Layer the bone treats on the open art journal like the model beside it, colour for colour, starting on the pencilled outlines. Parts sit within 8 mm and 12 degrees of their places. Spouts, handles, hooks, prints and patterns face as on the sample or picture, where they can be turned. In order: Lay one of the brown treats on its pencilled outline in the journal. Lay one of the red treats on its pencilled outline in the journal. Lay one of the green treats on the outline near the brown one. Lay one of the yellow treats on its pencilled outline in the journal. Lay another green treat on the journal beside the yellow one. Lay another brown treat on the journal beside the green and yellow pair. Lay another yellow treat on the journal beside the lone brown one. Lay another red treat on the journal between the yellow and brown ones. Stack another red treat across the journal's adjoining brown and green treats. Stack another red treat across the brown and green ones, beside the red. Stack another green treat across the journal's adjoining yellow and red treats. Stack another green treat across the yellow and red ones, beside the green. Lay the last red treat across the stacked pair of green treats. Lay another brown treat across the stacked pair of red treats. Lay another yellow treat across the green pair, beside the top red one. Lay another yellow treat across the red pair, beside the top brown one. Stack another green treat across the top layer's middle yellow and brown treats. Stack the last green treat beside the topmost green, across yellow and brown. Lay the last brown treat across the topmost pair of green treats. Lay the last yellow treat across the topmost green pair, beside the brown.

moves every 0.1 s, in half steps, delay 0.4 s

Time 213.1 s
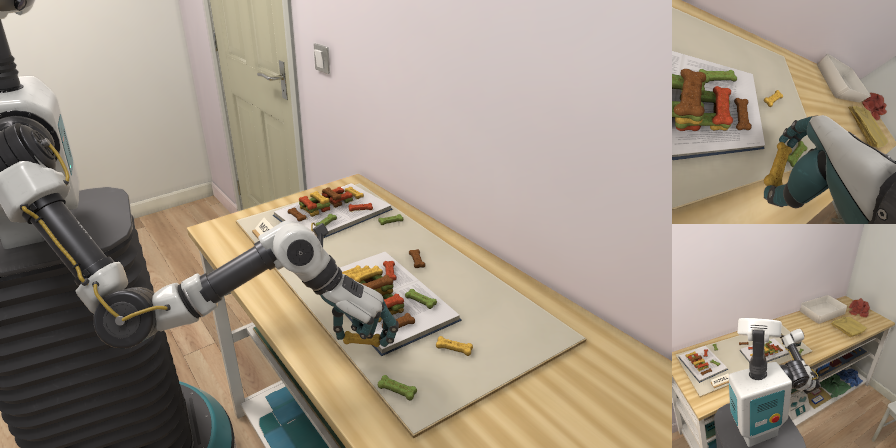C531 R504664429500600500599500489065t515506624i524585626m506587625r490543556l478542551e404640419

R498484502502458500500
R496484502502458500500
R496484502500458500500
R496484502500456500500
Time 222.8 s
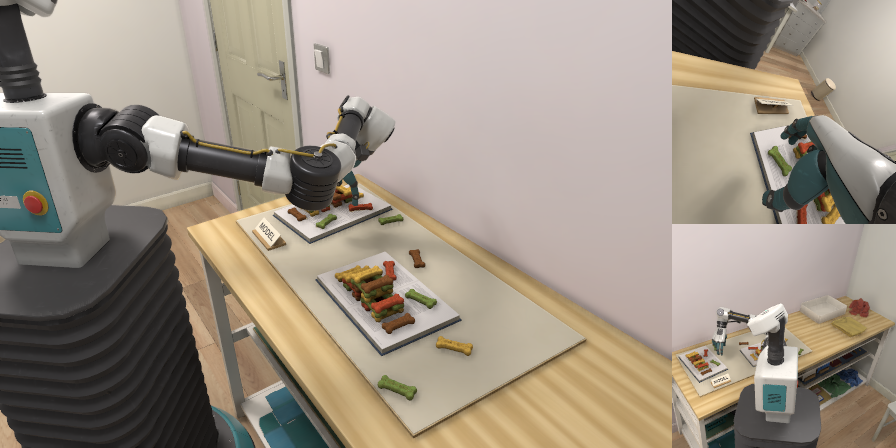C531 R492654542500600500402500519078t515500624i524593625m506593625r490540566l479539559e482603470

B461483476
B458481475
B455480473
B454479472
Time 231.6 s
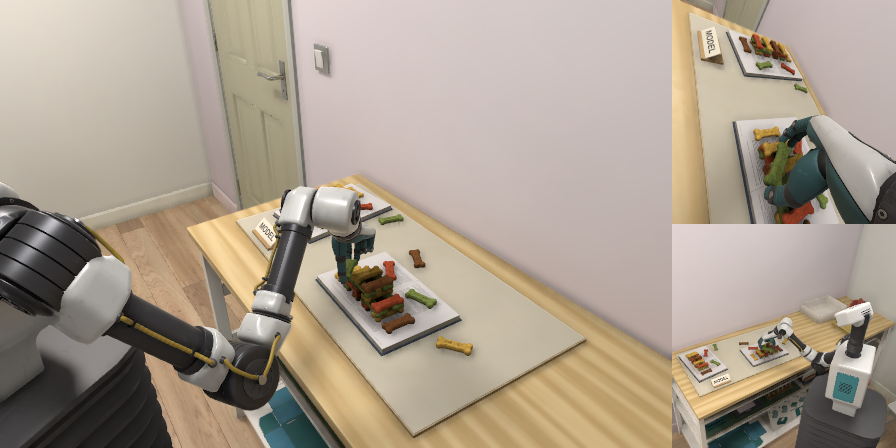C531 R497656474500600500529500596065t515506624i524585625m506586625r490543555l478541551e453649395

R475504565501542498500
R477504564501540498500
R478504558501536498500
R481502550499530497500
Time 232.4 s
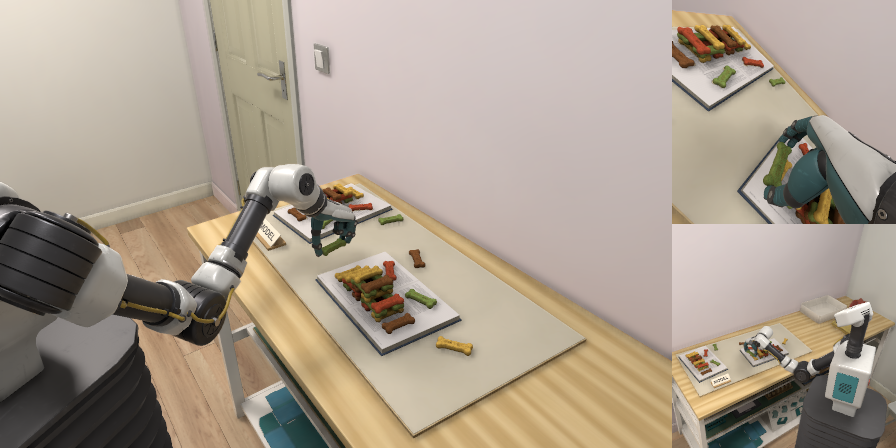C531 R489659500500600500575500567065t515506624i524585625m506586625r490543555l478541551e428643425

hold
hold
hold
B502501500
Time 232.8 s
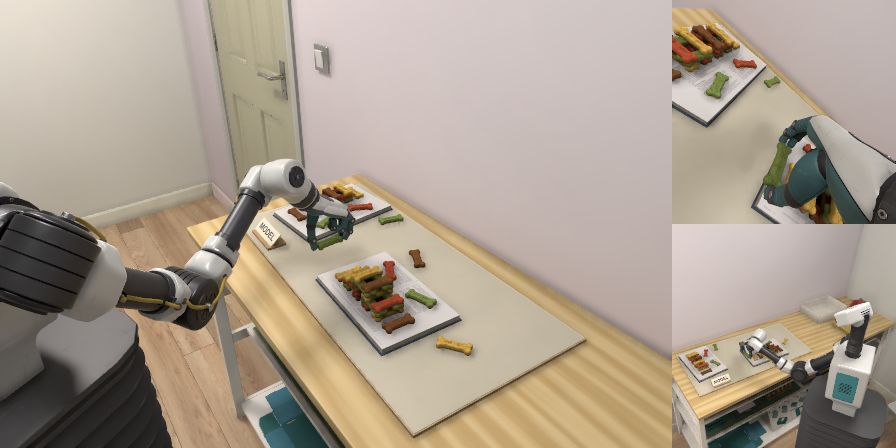C531 R487660505501600500582500557065t515506624i524585625m506586625r490543555l478541551e425640429

B506504500
R497498501 B513508500
B520513500
B527517500
B533521500
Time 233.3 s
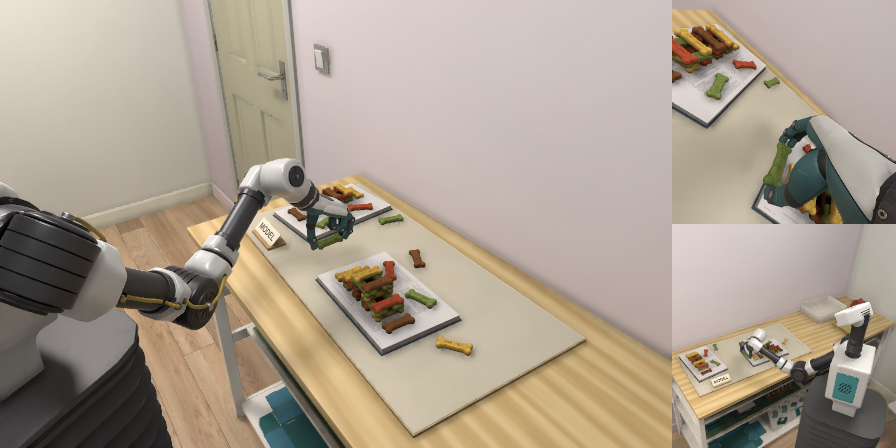C531 R487659505501600500582499557065t515506624i524585625m506586625r490543555l478541551e425640429

B538524500
B541526500
B544528500
B546530500
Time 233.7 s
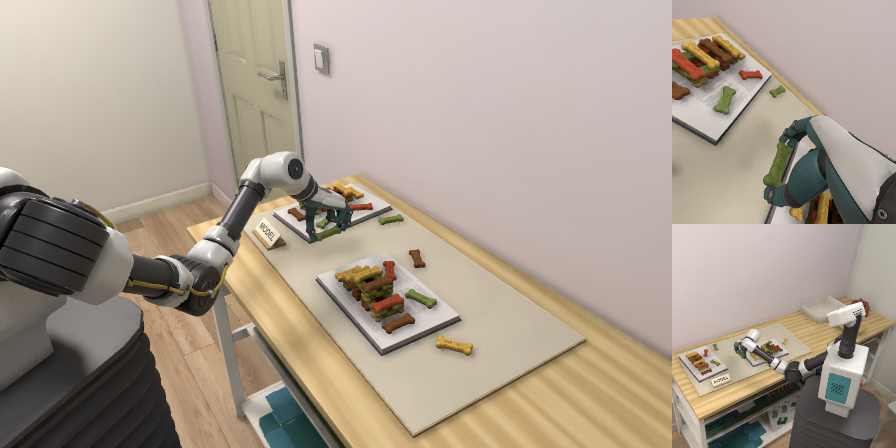C531 R486659516501600500582499557065t515506624i524585625m506586625r490543555l478541551e424639439

B547530500
B547530500
B546529500
B543527500
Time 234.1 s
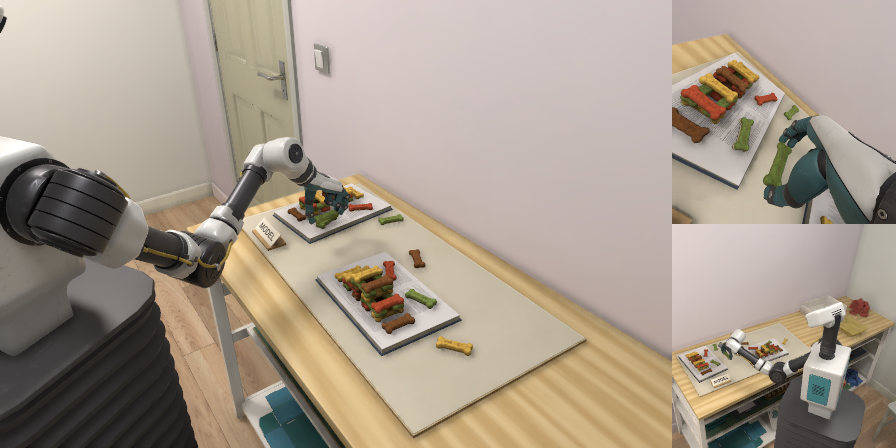C531 R484659538501600500582499557065t515506624i524585625m506586625r490543555l478541551e423640459

B540525500
R498494496500500500500 B536523500
B530520500
B524516500
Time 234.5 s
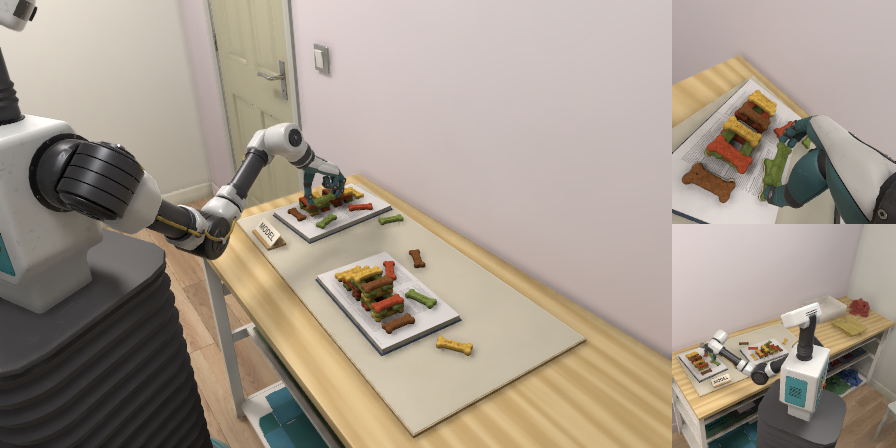C531 R482660562501600500582500557065t515506624i524585625m506586625r490543555l478541551e420640483

B518511500
B512507500
hold
R499498497
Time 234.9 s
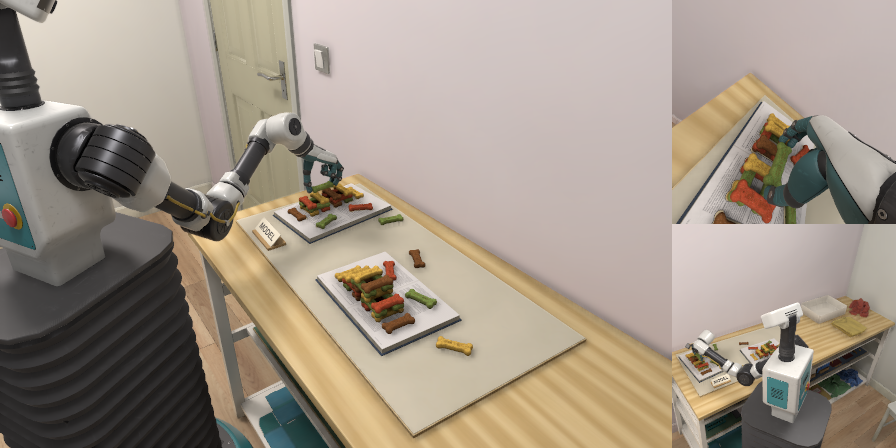C531 R480660579501600499582500557065t515506624i524585625m506586625r490543555l478541551e419640501

hold
hold
hold
hold
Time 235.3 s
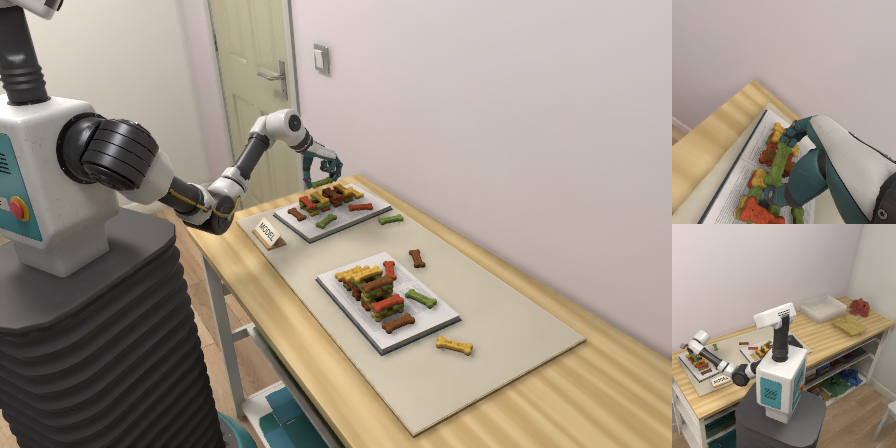C531 R480659584501600499582500557065t515506624i524585625m506586625r490543555l478541551e418640508

hold
hold
hold
hold
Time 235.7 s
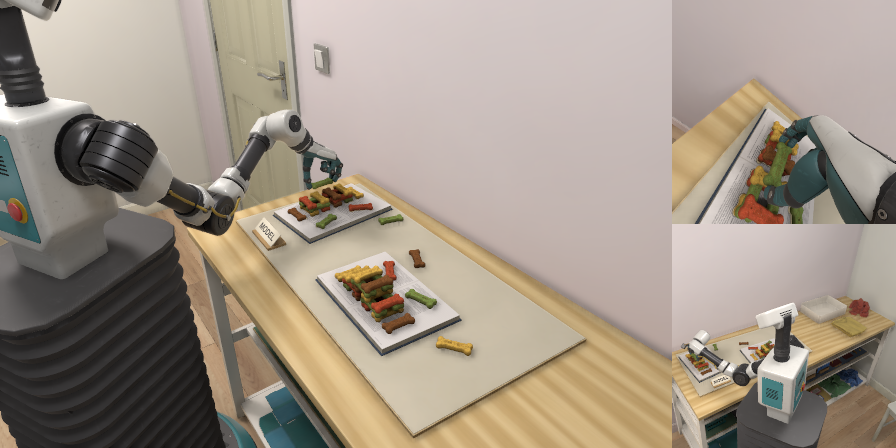C531 R480660584501600500582500557065t515506624i524585625m506586625r490543555l478541551e418640508

hold
R496504502500498500500
R492514504502498501500
R493520503
R494520501
R497514501
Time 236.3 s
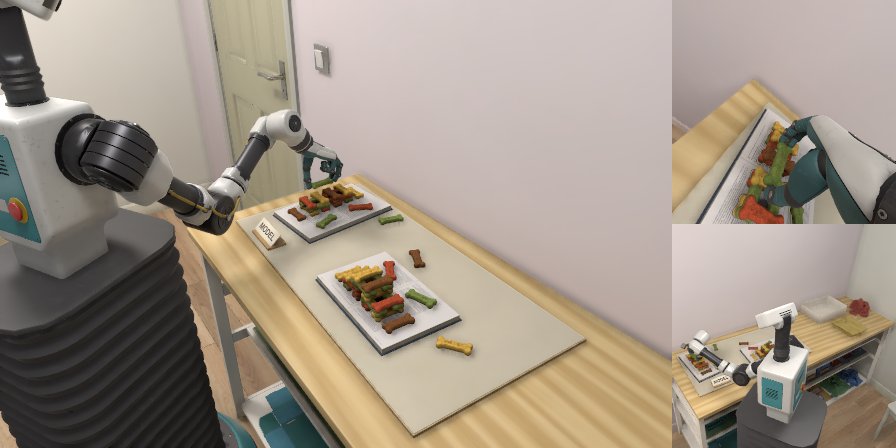C531 R480659584501600500582500557065t515506624i524585625m506586625r490543555l478541551e418640508

R498508499
R498502499
hold
hold
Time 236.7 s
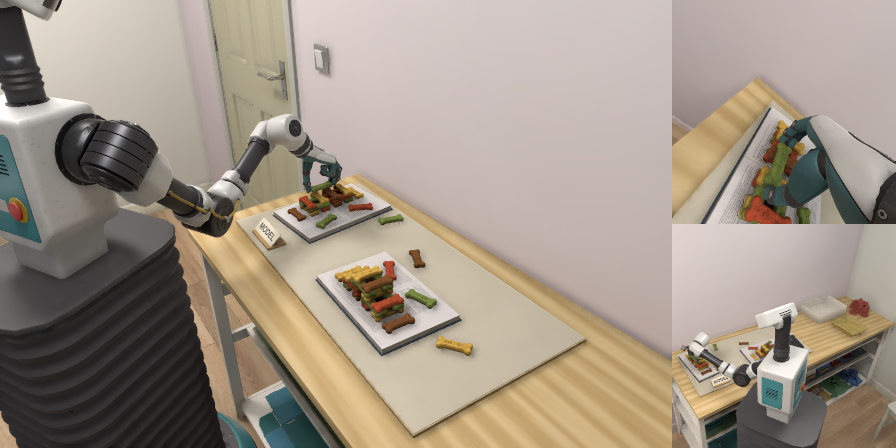C531 R479663585500600500581500558065t515506624i524585625m506586625r490543555l478541551e418640507

hold
Rt500507500i500495500m500499500
R497494501498498499500t500501500i500499500m500499500
R497492501t500498500i500502500m500502500
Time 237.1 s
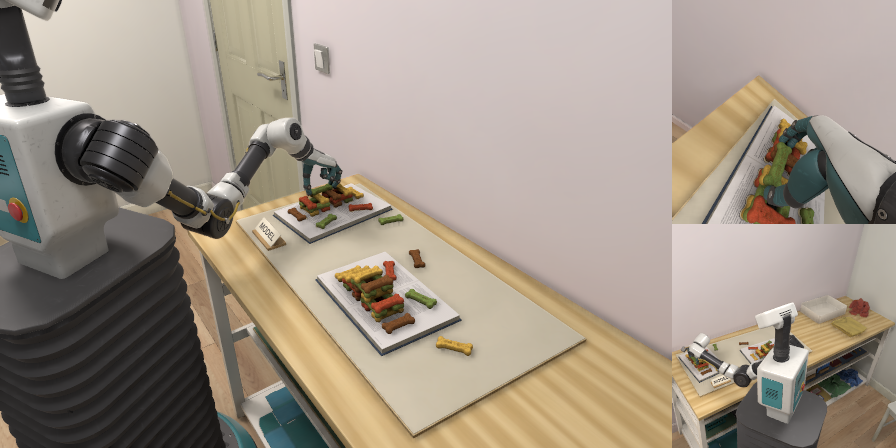C531 R479665585500600500581500558065t515506624i524585625m506586625r490543555l478541551e418641507

R498492499t500496500i500504500m500505500
R497490498t500494500i500508500m500507500r500499502l500499501
R499486497500502500500t500496500r500496504l501498505
R506480494t500499500r500499505l501498505
R519474489500504500500r500499503l501498504
R539474478500508500500r500501504l500500504
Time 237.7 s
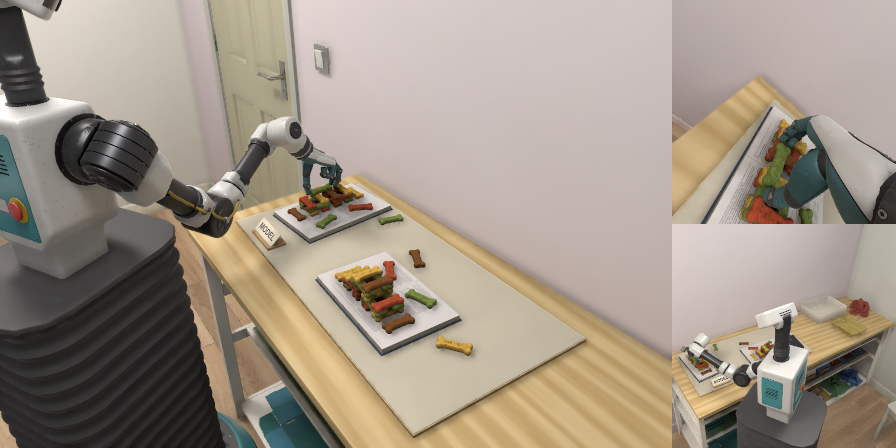C531 R479664585500600500581500559072t515503624i524588625m506590625r490543556l478541551e418641507

R558478467500512500500i500499500r500500504
R581490455500514500500l500501503
R594502450500516500500r500500502
R599512446500518500500
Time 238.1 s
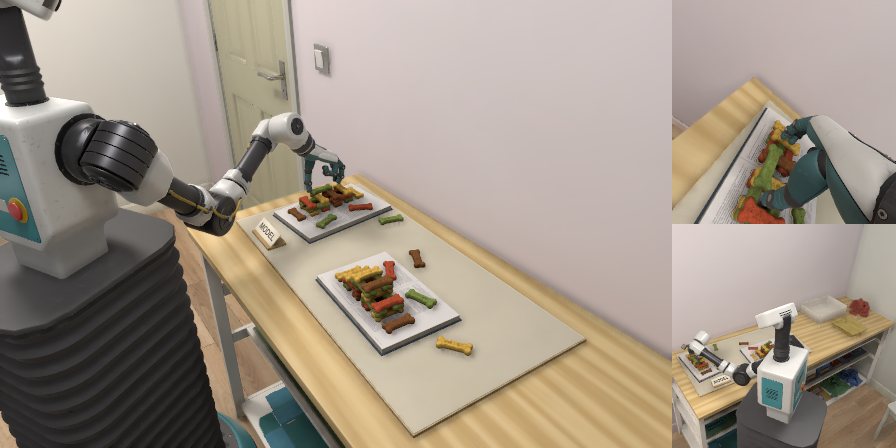C531 R482661583500600499582500557079t515500624i524594625m506594625r490541561l479539556e419640507

R599518446501520498500r500499501
R597524445501520498500
R595526448500518500500r500499501
R586526454500516500500
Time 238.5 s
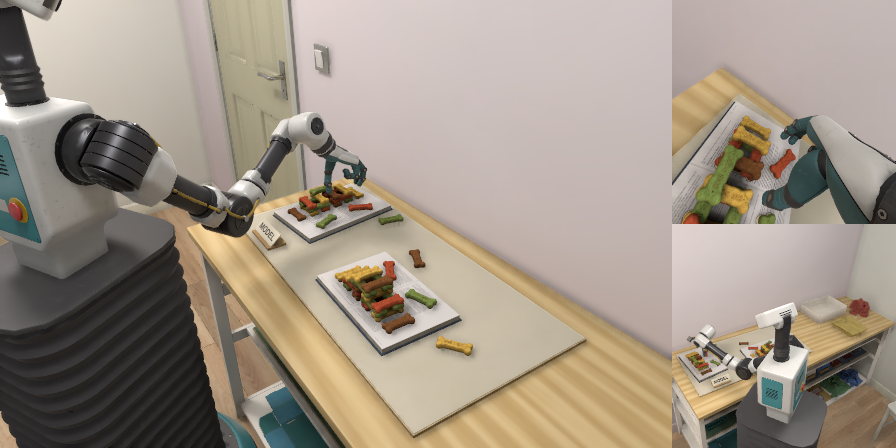C531 R498660575500600499587500549078t515500624i524593625m506594625r490541565l478539559e430639504

R573524460501514498500
R549518470499510497500
R529510481
R513502492500502500500
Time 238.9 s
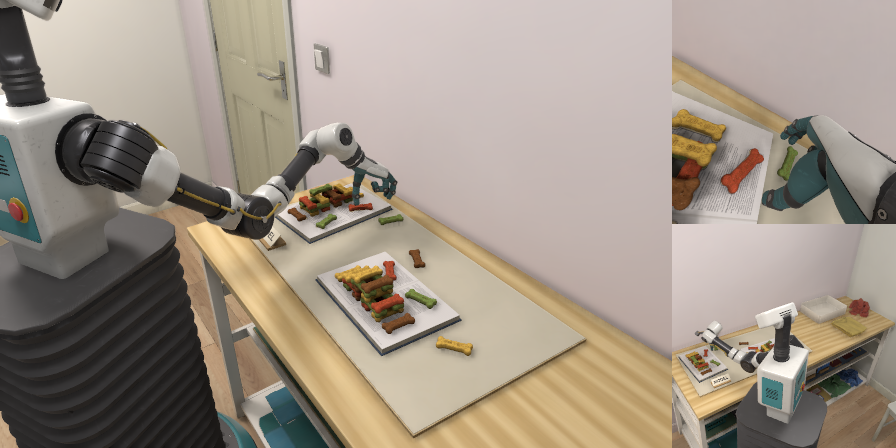C531 R518666565499600500593501537078t515500624i524593625m506594625r490540566l478540560e442638498

hold
hold
hold
R497510498501502498500
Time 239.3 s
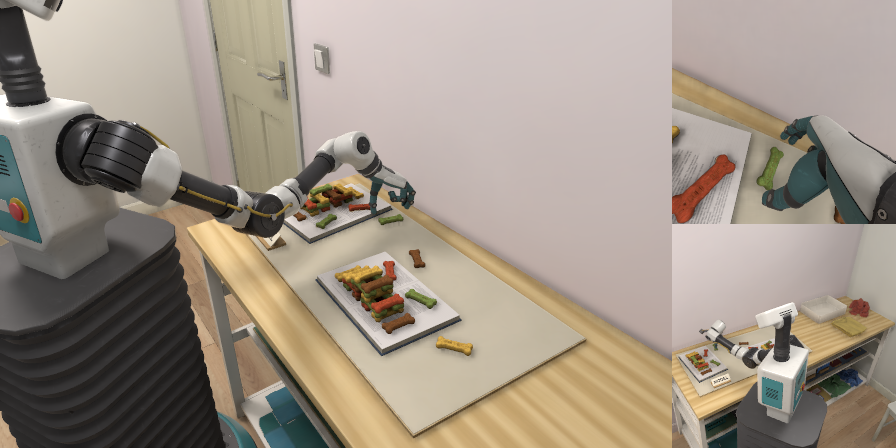C531 R527670560500600499595500532078t515500624i524593625m506594625r490540566l478540560e448635495

R495524497
R495534497
R497532498
R498524499
R498516499
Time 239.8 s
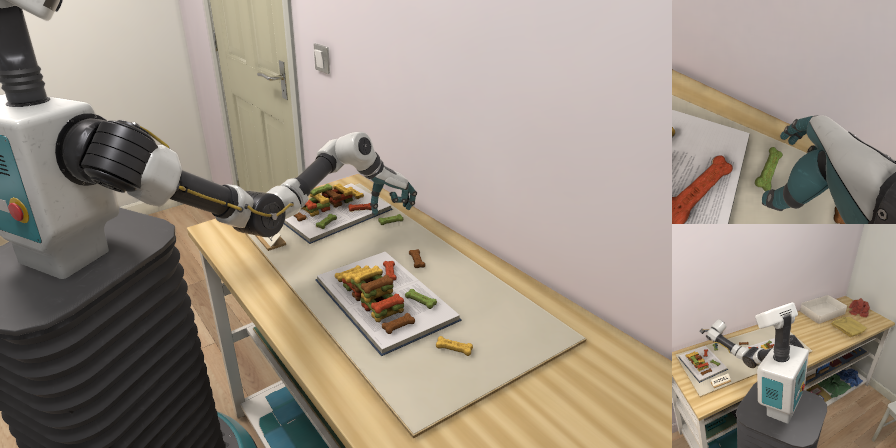C531 R528670559500600500595500531078t515500624i524593625m506594625r490540566l478540560e448635495

hold
R496504499m500501501
hold
hold
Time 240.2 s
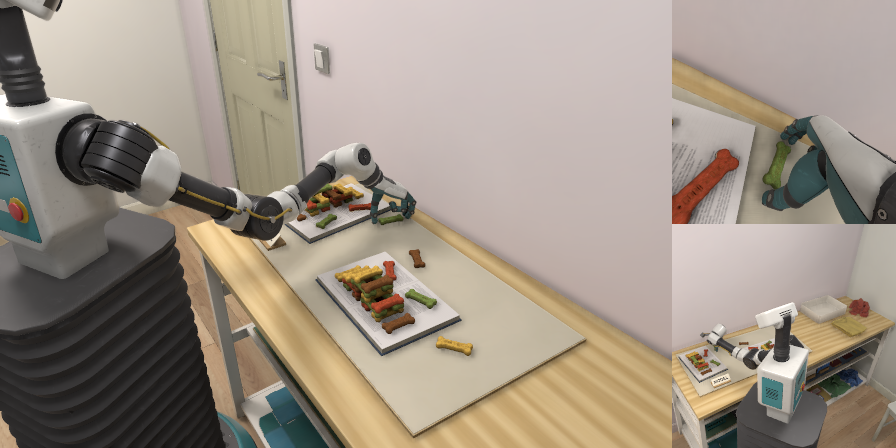C531 R528677559500600500595500530078t515500624i524593625m506594625r490540566l478540560e447637494

Rt500506500i500495500m500495501
hold
Ri500495500
Rt500506500i500495500m501495500
Rt500506500i500495500
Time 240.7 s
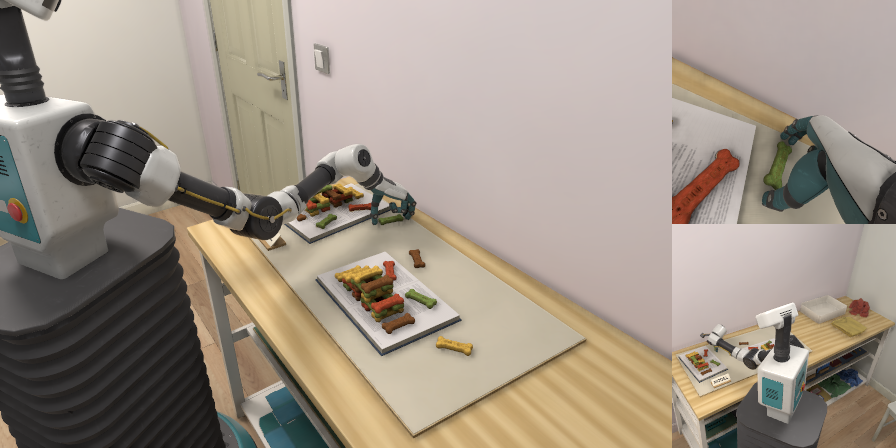C531 R528678559501600500595499530078t515500624i524593625m506593625r490540566l478540560e447636494

Rt500506500i500495500m501500500
Rt500502500i499500500
Rt501507501i499498500m500497500r500500499
Rt501511501i499496500m500495500r500500497l500500498
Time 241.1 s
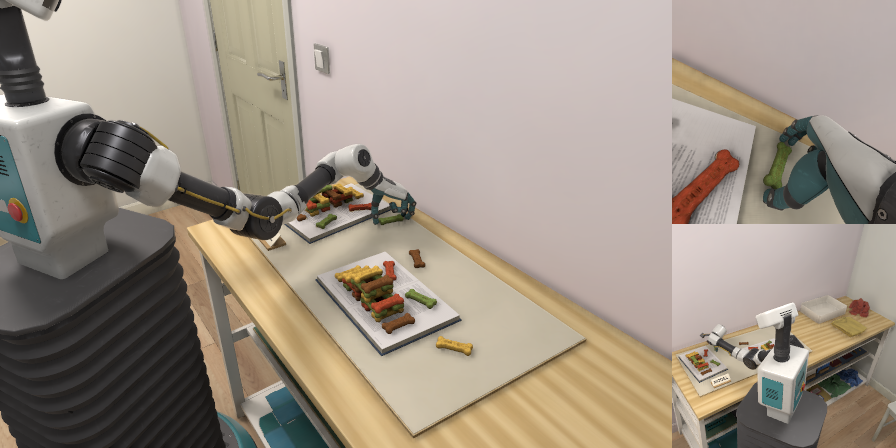C531 R528677559501600500595499530072t515503624i524587625m506592625r490540566l478540560e447636494

Rt501514500i500494500m500493500l501500497
Rr500500497
Rt501514500i500493500r500500497l501501498
Ri499492500r500500497l500500498
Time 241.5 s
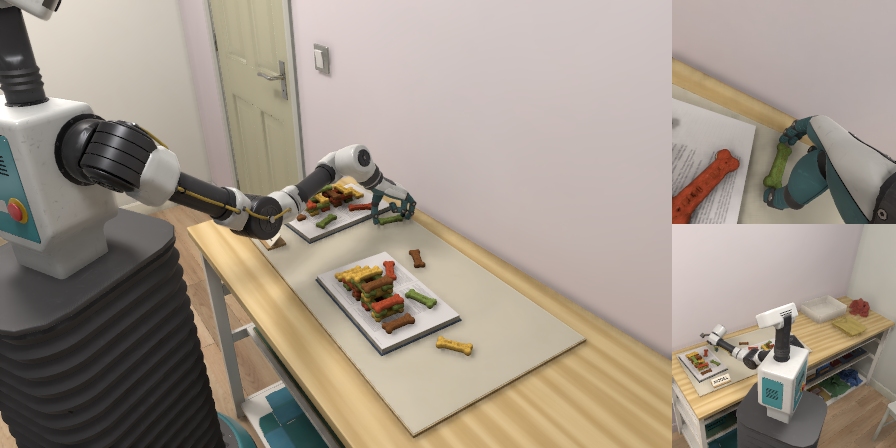C531 R528678559501600500595499530070t514503624i524585625m506592625r490540565l478540560e447636494

Rt501514500m500496500r500500497l500500498
hold
Rt502514500r500501497l500501498
R497500498
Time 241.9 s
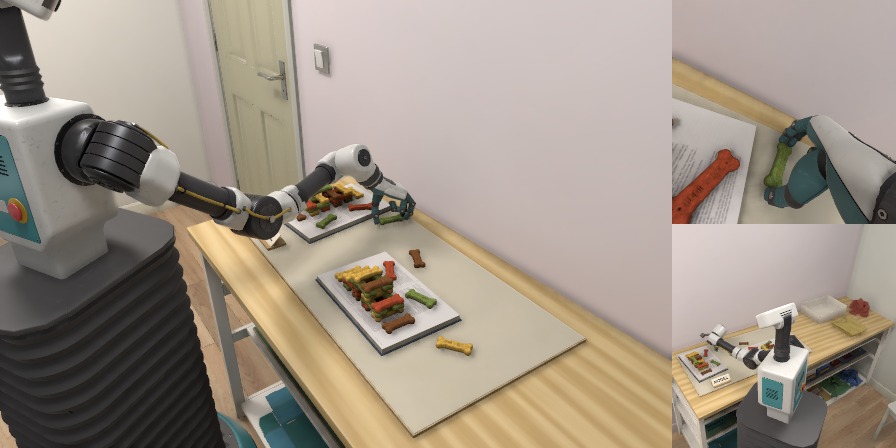C531 R528677559500600500595500530066t514505624i524585626m506588625r491540561l479540556e447636495

R497496498497502501500
R497490498i499491499r499501499l500501498
R491484499500500500500
R479472506500496500500
R463462512500492500500r500501499l500500499
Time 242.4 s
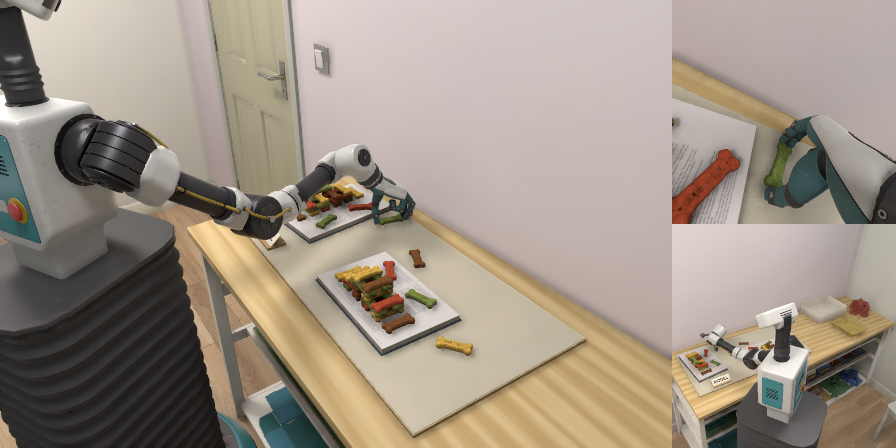C531 R528677559500600500595500530065t514506624i524585626m506587625r491541558l479541553e447636495

R441452523500488500500
R424448531500484500500
R410450538500482500500
R401454540500480500500
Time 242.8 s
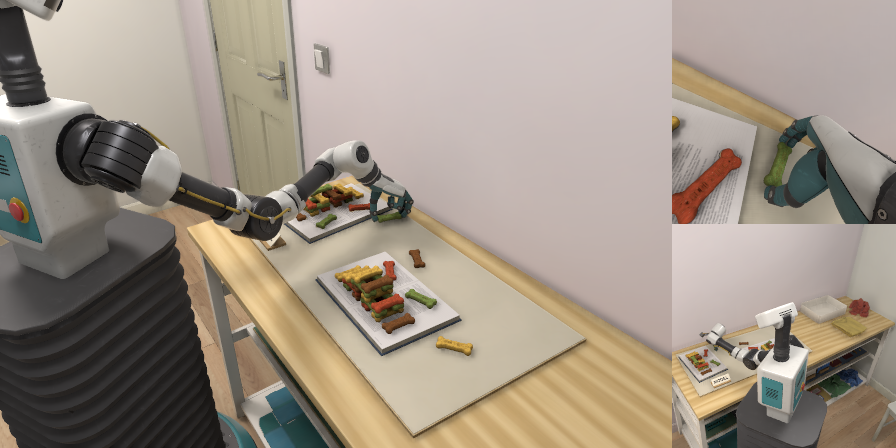C531 R526675560500600499595500531065t515506624i524585625m506587625r490541557l478542552e447637495

R396462541500478500500
R396468541499478502500
R408474537499480502500
R421478531500484500500
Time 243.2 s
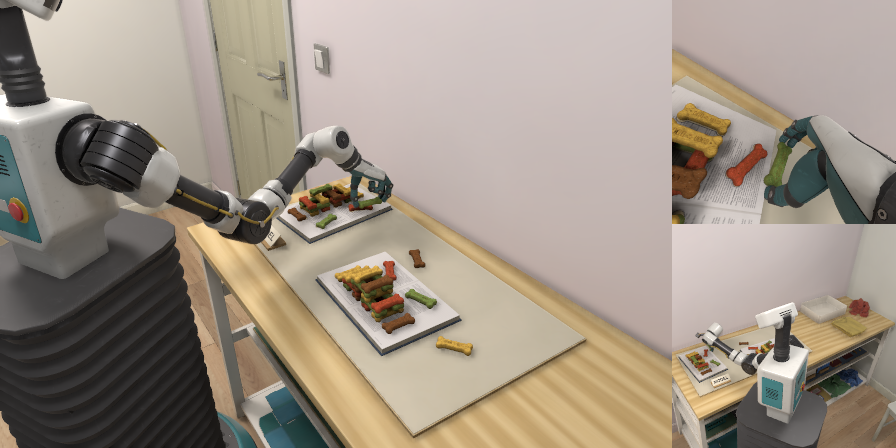C531 R511666566500600500591500541065t515506624i524585625m506587625r490542556l478542551e440640496

R444486523500488500500
R461490515
R481494507
R492496502500498500500
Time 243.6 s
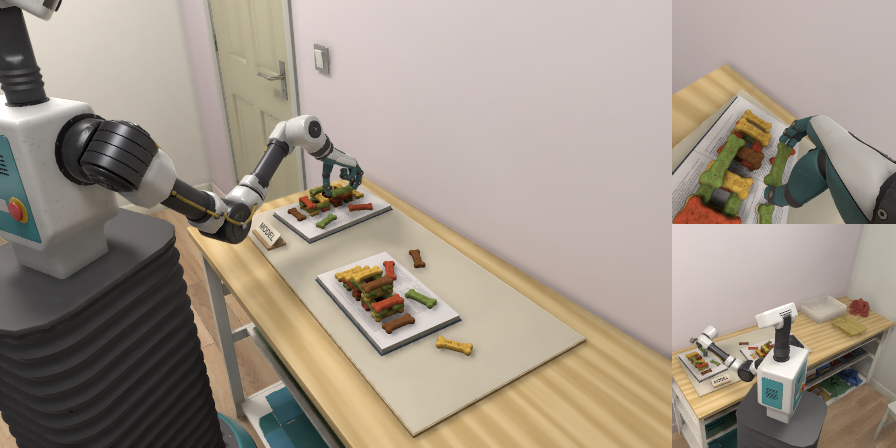C531 R492660574500600499584500554065t515506624i524585625m506587625r490542556l478542551e429642501

hold
hold
hold
R498506499502500501500
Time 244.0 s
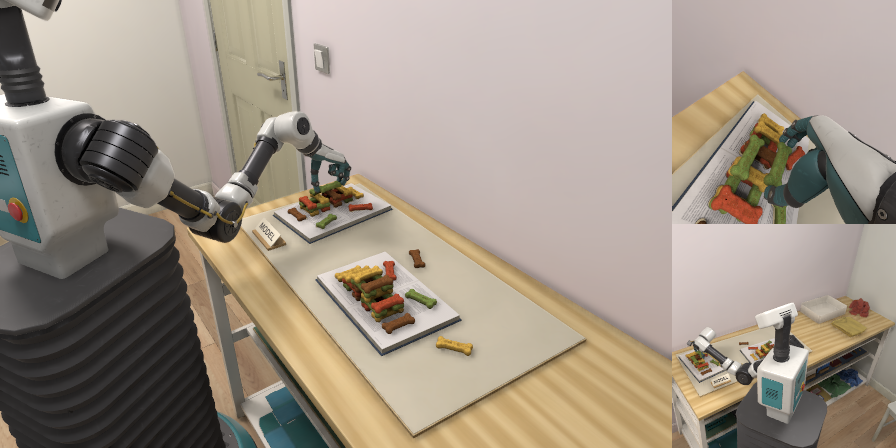C531 R486659577500600499582500557065t515506624i524585625m506587625r490542556l478542551e423642504

R498514499502498501500
R498522499
R498522499
R498516499t500512500i500490500r500501500
R497510498
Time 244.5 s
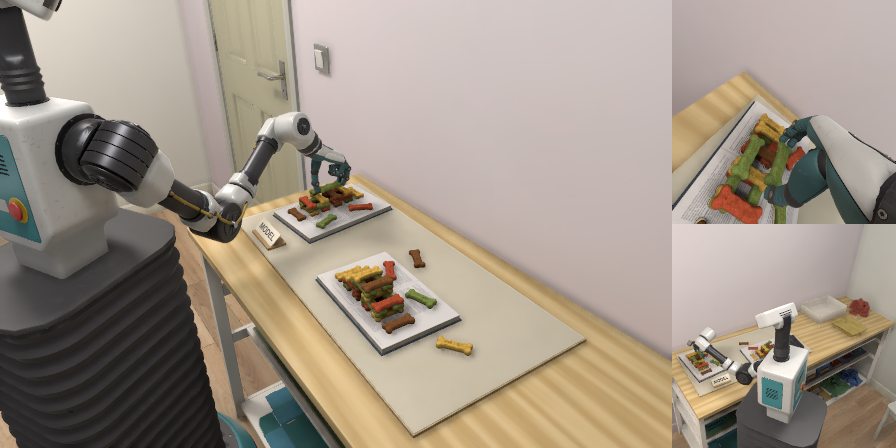C531 R486659577500600500582500558065t515506624i524585625m506587625r490542556l478542551e423642503

hold
hold
R497496501
hold
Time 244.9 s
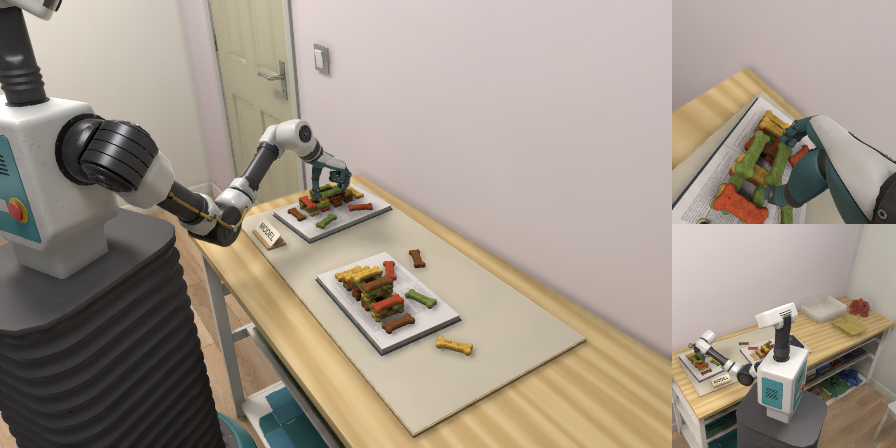C531 R486664577499600500581501558065t515506624i524585625m506587625r490542556l478542551e423644502

hold
Rt502513500
Rt502510500i499493500m500499500
R498494499501500498500t500503500i500498500
Rt500499500i500501500m500501500
Rt499497500i500503500m500503500
R496494499t500495500i500505500m500505500
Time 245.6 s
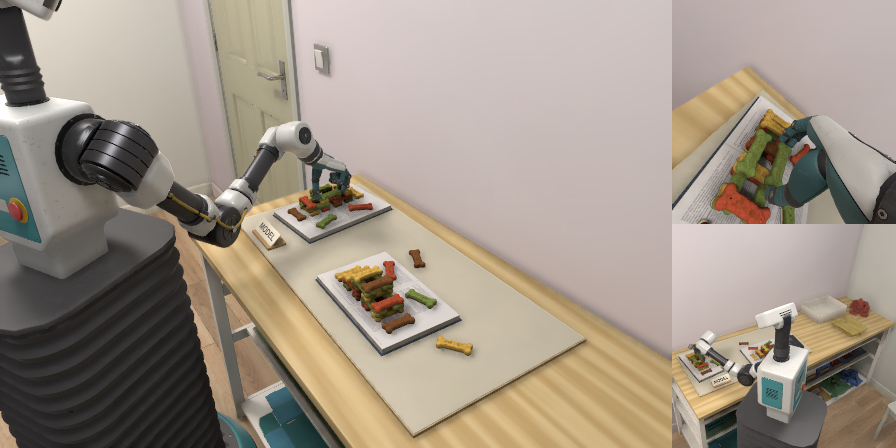C531 R486665577500600500581500558065t514506625i525585626m506587625r490543556l478542551e422644501

R496490499t500495500i500507500m500505500r500499502l500498504
R499486497t501497500i499505500r500498506l500499503
R507478490500496500500r500498506l501498506
R516472477500490500500t501500500r500500502l501499504
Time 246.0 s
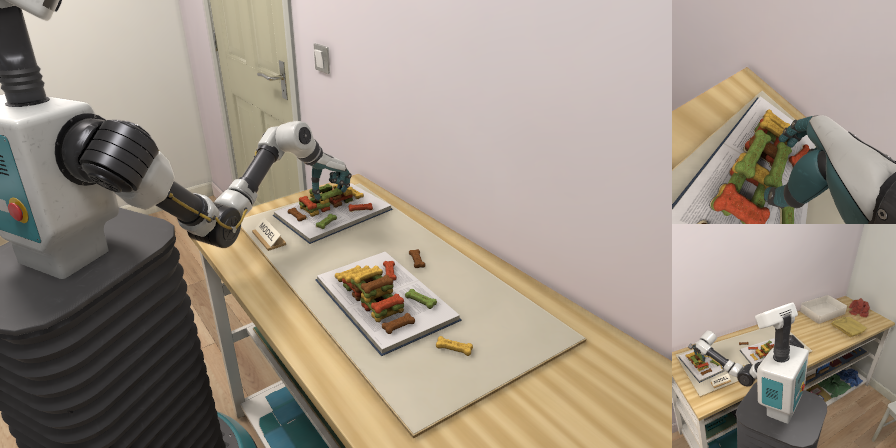C531 R486665577500600500581500558068t514504624i525587626m506588625r490543556l478542551e422644501

R531472458500482500500r500499503l500500503
R544478441500474500500r500499503l500500502
R560488425500466500500
R567494415500460500500r500500502
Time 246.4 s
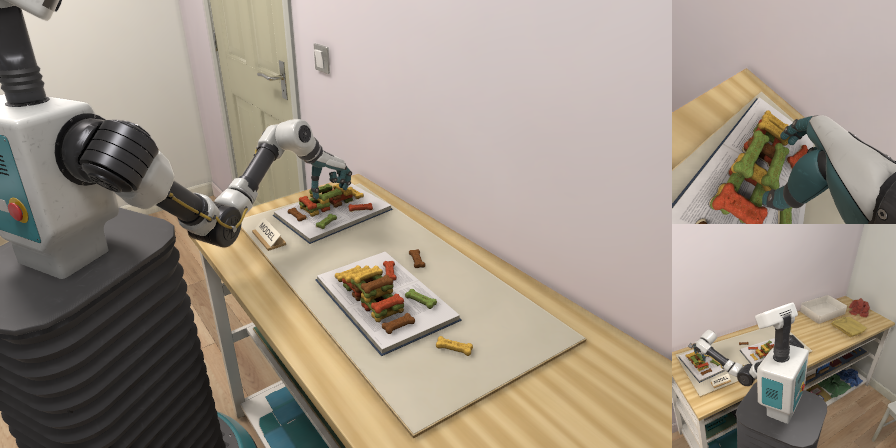C531 R486663576500600500581500559078t514500625i524593626m506593625r490541561l478540555e423644501

R569500411500460500500l501500501
R568502413500460500500
R567506415500460500500
R568510413500458500500
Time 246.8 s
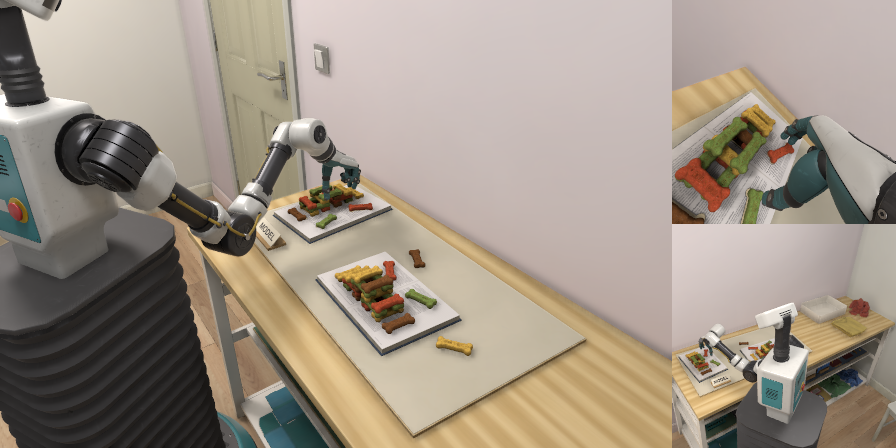C531 R495659566500600501570499571078t515500625i524593626m506593625r490540565l478539559e434646492

R568512413500460500500
R569514411500460500500
R568516413502460501500
R567518415502460501500
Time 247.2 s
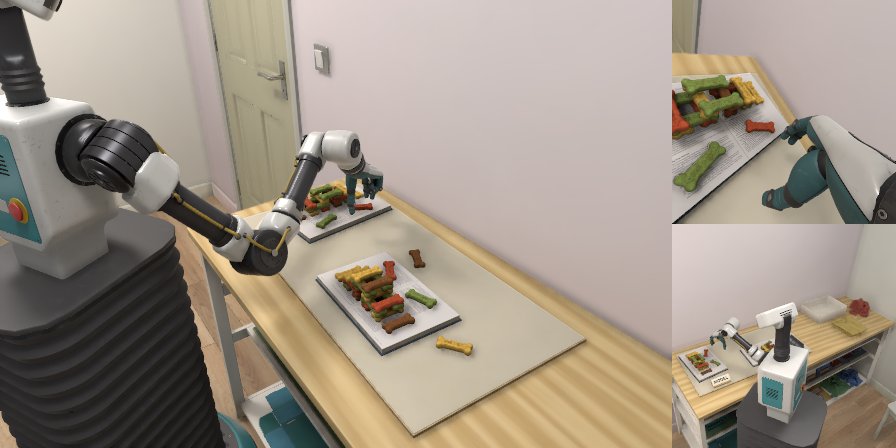C531 R509660548501600500548500588078t515500625i524593626m506593625r490540566l479539559e453645470

R563518417502462501500
R558518424500466500500
R551516435500470500500
R541514446500474500500
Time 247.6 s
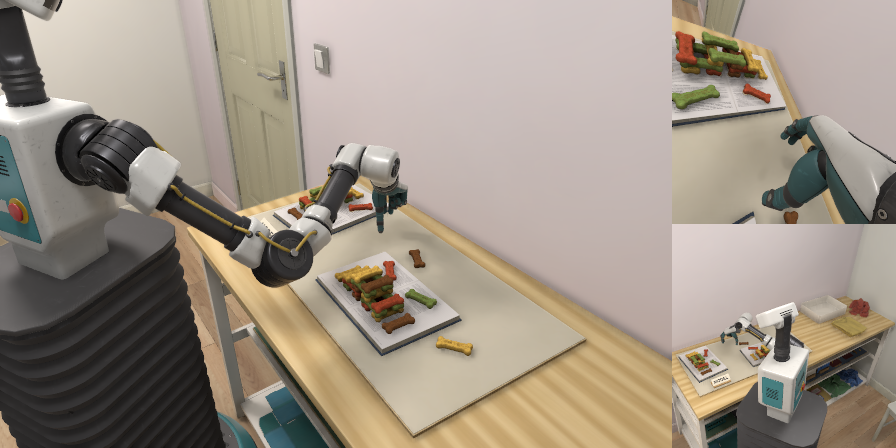C531 R523664531501600500522500598078t515500625i524593626m506593625r490540566l479539559e468634449

R526510462500482500500
R515506474498488499500
hold
hold
